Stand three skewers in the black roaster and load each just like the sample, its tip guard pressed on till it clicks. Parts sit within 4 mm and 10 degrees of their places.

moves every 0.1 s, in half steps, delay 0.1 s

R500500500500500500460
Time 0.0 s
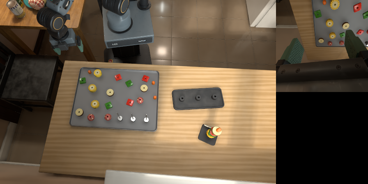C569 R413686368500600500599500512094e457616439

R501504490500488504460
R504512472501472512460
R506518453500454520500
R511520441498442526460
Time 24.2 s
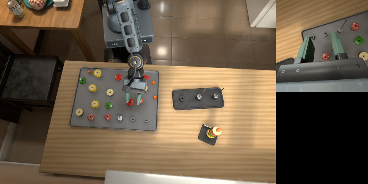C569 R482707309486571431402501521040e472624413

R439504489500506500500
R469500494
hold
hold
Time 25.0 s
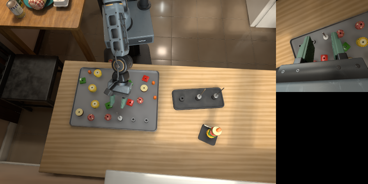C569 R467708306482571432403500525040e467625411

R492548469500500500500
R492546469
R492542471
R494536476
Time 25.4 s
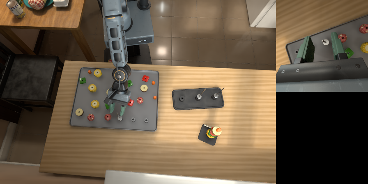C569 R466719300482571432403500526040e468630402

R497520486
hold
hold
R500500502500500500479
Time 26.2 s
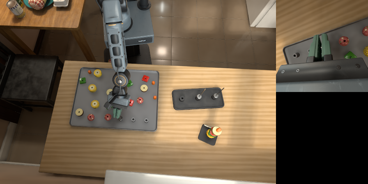C569 R465722297482571432403500525004e468633398

hold
R500472500
R502446502
R513436509
R529444516500498500500
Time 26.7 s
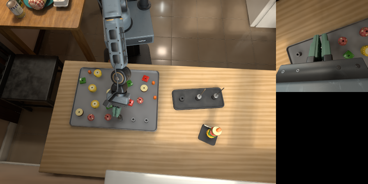C569 R465715298482571432403500526004e468631401

R565466533500494500500
R596488551500492500500
R611498558500490500500
R613500559500490500500
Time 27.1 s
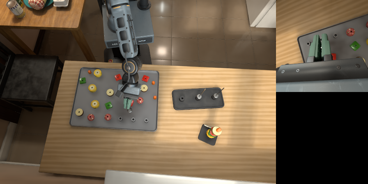C569 R482708306485571431402500521004e471626409

R615502561500488500500
R617504561500488500500
R615504561500488500500
R615504561500486500500
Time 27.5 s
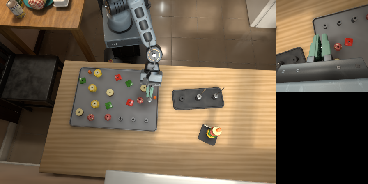C569 R507709320491570430401500513004e479624416

R617506561500486498500
R615508561502486498500
R613508559502486500500
R607508556500488500500
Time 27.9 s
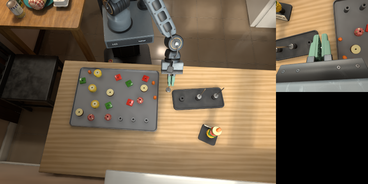C569 R533710333499571429400500502004e487624420

R586508543500490500500
R558504530500492500500
R529502514
R508500505
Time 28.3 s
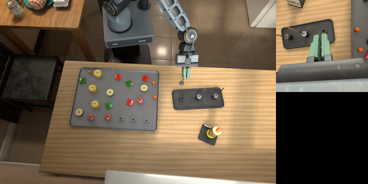C569 R550711342503570429400500495004e494627422

hold
hold
hold
hold
R500502472
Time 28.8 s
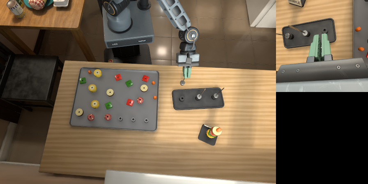C569 R550711342503571429400500495004e495627422

R502502444
R505504429
R503506432
R502514452
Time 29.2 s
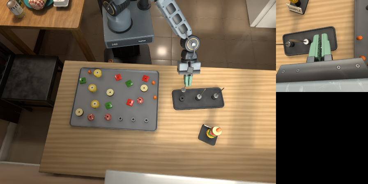C569 R551712330503571429400500495004e497630416

R500518476
R499512492
hold
R500500500
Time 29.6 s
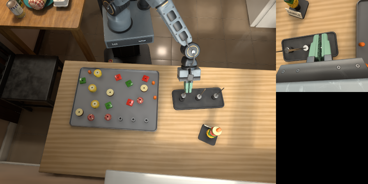C569 R551715325503570429400500495004e499634412

hold
hold
R500504500
R500508500
R500510500
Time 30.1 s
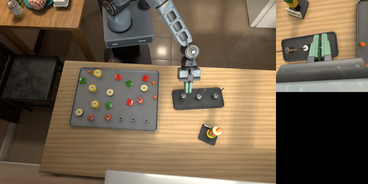C569 R551716325503571429400500495004e499634412

R500510500
R500510500
R500510500
R500510500
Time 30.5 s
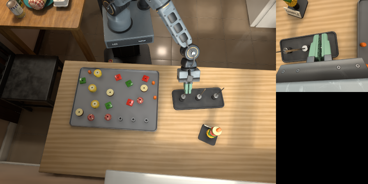C569 R551718325503570429400499495004e500635411

R500510502
R500510502
R500510500502500498500
R500510500
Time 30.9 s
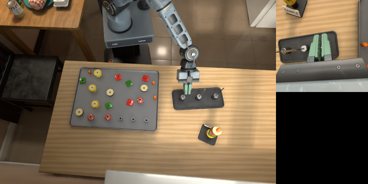C569 R551721325503570429400500495004e500636410

R500510502
R500510502
R500510502
R500500500500500500500
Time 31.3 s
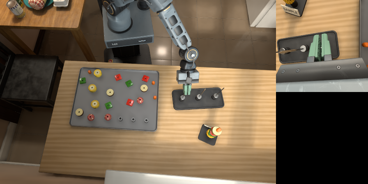C569 R551722325503570429400500495004e501637410

hold
hold
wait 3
R500500500500500500526
hold
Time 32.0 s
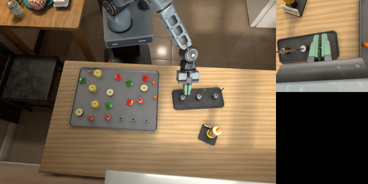C569 R551722325503570429400500495004e501637410

hold
hold
hold
hold
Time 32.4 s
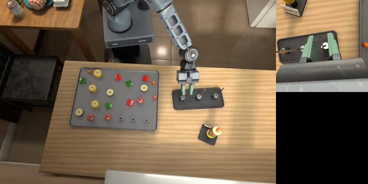C569 R551722325503570429400500495030e501637410

hold
hold
R500470502502500500526
R494442500
R466432499500504500500
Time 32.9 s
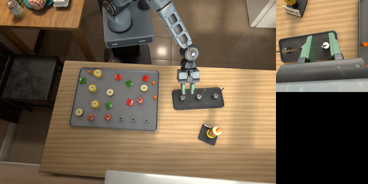C569 R551718325503571429400500495031e500636410

R434444497500508500500
R403480495500512500500
R383516493500516500500
R377534492500518500500
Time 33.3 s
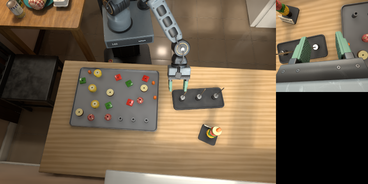C569 R534710324498571429400500502056e491628415

R377536492500520500500
R377534494500520500500
R377534494500522502500
R377534494500522502500
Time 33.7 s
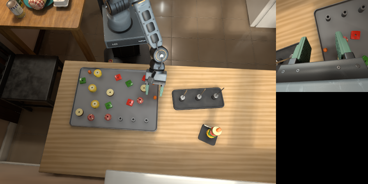C569 R507718323488571430401500517056e483626414

R377534494498522500500
R377534493498524500500
R377534493500524500500
R377534493500524500500
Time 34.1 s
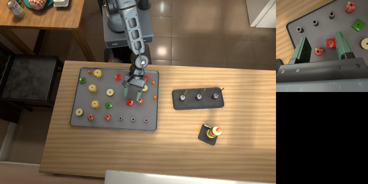C569 R479725321476571433406501534056e475626410

R377534493500524502500
R377534493500524502500
R377534493500524500500
R379532493500522500500
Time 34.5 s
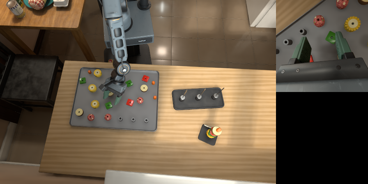C569 R452733320465571439414500550056e467629403

R387530493500520502500
R411524495500516502500
R440516497498512500500
R470506498
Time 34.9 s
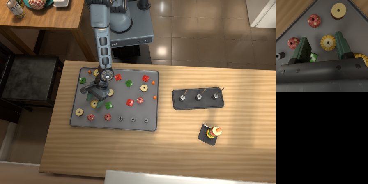C569 R430739319457571444421500562056e458634397

R492500499500502502500
R500500500
hold
R500504500
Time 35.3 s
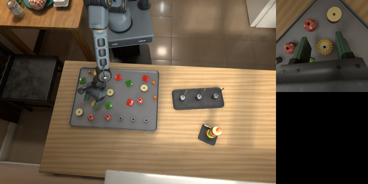C569 R427740319455571445422500563056e456635396

R502516500
R502532500
R502538502
R500536502
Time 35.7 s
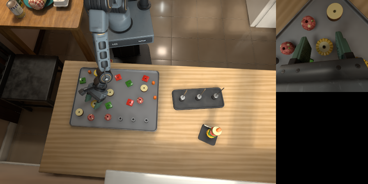C569 R427745319455571445422500563056e456637394

R500530500
R500524500
R500512500
hold
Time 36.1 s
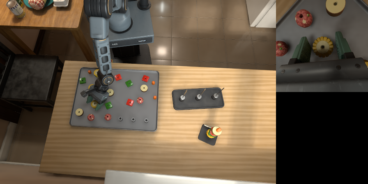C569 R428751320455571445422500563056e456641390

hold
R500500500500500500479
hold
hold
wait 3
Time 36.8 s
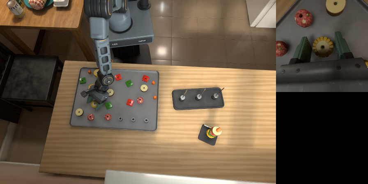C569 R428751320455571445422500563049e456642390

hold
hold
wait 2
R502474500
R508448499500498500500
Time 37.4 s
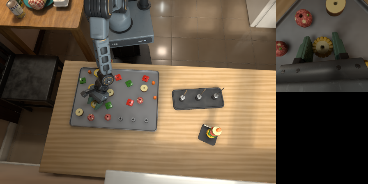C569 R428750320455571445422500563043e456642390

R530438502500494500500
R556442504500492500500
R587450503500488500500
R609458504500484500500
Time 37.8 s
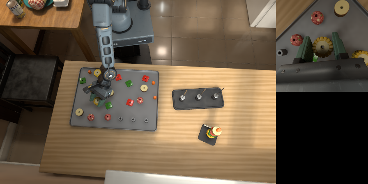C569 R437737320458570443419500559043e459634398

R617464505500482500500
R619466505502480500500
R619464505502480498500
R621464503500480498500
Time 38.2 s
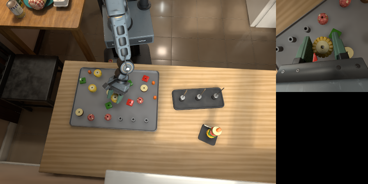C569 R463729321466571438412500547043e469628405

R621464503500480500500
R619462503500480500500
R619464505500480500500
R619464505500480500500
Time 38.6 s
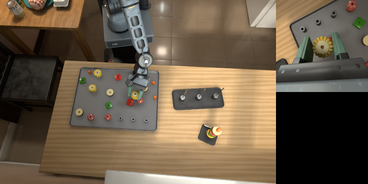C569 R489720322476571433406500533043e477626411

R621466505500482498500
R621470505500482498500
R621474505500482500500
R621476505500484500500
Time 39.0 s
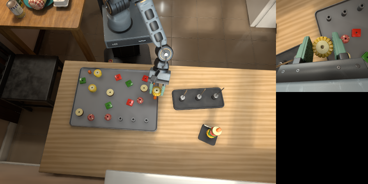C569 R516713323486571430402500520043e484626414

R623478505500486500500
R623482505500486500500
R623486505500486498500
R623488506500486498500
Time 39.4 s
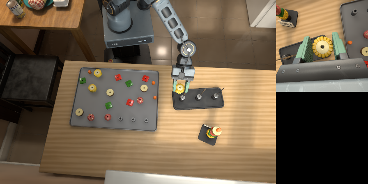C569 R544709324493571430400499509043e494631413

R623492507500488500500
R623494505500490500500
R625496504500490498500
R621500505500490498500
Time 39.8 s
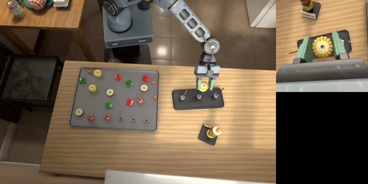C569 R571707325499571430400500501043e507641411

R609504506500492500500
R591510503498494500500
R560520501
R530528500
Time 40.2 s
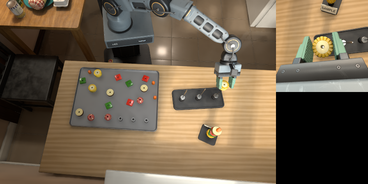C569 R594709327503571429400499496043e521659409

R510518499
hold
hold
hold
R500500498
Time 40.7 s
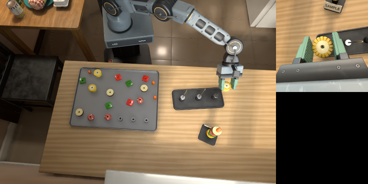C569 R596712327503570429400500495043e524665408

hold
R498504500
R498512500
R500524500
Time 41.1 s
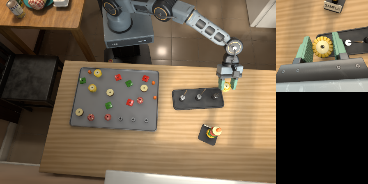C569 R596713327503570429400500496043e524665408

R500538500
R500556500
R500574500
R500584500
